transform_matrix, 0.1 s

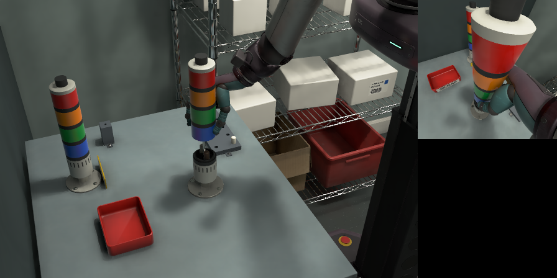R 494 -82 186, 38 27 -89, 57 -82 -1, 49, tips 14 15 124, 24 79 125, 6 79 125, -10 43 56, -22 42 51. Base. Camera 803 772 833, -28 -75 -60, -93 36 -2
matrix: 0.729 0.571 0.378 0.494 0.503 -0.821 0.271 -0.082 0.465 -0.007 -0.885 0.186; gripper: 0.049; thumb: 0.014 0.015 0.124; index: 0.024 0.079 0.125; middle: 0.006 0.079 0.125; ring: -0.010 0.043 0.056; little: -0.022 0.042 0.051
base: 0.000 0.000 0.000

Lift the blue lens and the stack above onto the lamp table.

matrix: 0.729 0.571 0.377 0.494 0.503 -0.821 0.271 -0.070 0.464 -0.008 -0.886 0.225; gripper: 0.034; thumb: 0.017 0.041 0.119; index: 0.022 0.065 0.123; middle: 0.006 0.068 0.123; ring: -0.011 0.043 0.056
